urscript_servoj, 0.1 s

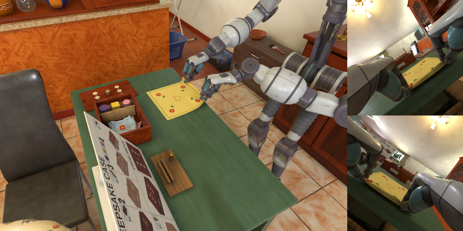R joints -36 31 14 124 -2 -15 37, 385 -420 32, 50 -2 -87, 86 -4 50, 0, tips 21 50 154, 25 67 156, 9 56 79. L joints 15 9 -69 108 -47 -61 61, 416 -250 30, 47 -16 -87, -83 28 -49, 0, tips 22 -45 154, 25 -65 155, 9 -56 79. Torso joints 553. Base. Camera 1061 368 695, -44 -60 -67, -81 59 0
servoj([-0.6263, 0.5334, 0.2400, 2.1559, -0.0356, -0.2561, 0.6380]) # right
rq_move(255) # right
set_thumb([0.021, 0.050, 0.154]) # right
set_index([0.025, 0.067, 0.156]) # right
set_middle([0.009, 0.056, 0.079]) # right
servoj([0.2679, 0.1500, -1.1966, 1.8876, -0.8205, -1.0720, 1.0645]) # left
rq_move(255) # left
set_thumb([0.022, -0.045, 0.154]) # left
set_index([0.025, -0.065, 0.155]) # left
set_middle([0.009, -0.056, 0.079]) # left
set_torso([0.553])
set_base([0.000, 0.000, 0.0000])

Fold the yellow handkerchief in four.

rq_move(254) # right
set_thumb([0.022, 0.065, 0.150]) # right
set_index([0.027, 0.054, 0.152]) # right
set_middle([0.009, 0.055, 0.079]) # right
set_thumb([0.022, -0.057, 0.150]) # left
set_index([0.027, -0.053, 0.151]) # left
set_base([0.000, 0.000, 0.0001])
